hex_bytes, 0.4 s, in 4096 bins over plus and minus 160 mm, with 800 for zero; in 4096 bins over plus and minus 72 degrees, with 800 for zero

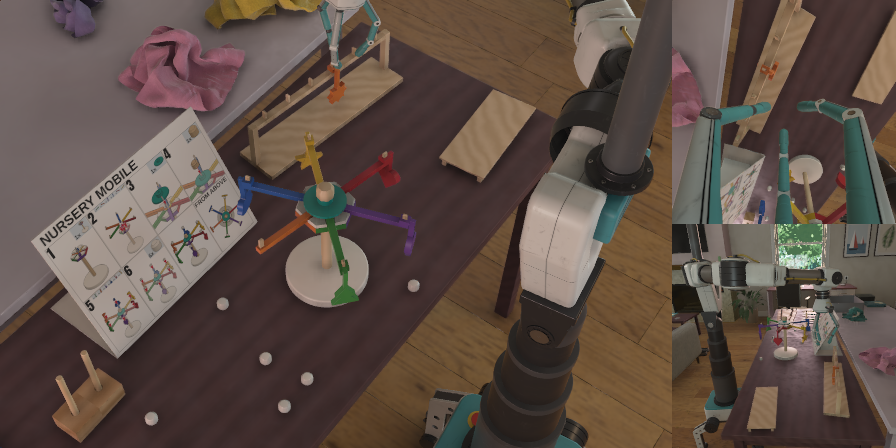R 6 1336 1464, -3 100 2, 66 4 -75, 47, tips 0 -30 199, 26 15 199, -26 15 199. Base. Camera 1574, -1 79 61, 100 1 0

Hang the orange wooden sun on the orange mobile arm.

94D5BDA5880B8027A5BB1800800800800800800800800800800800800
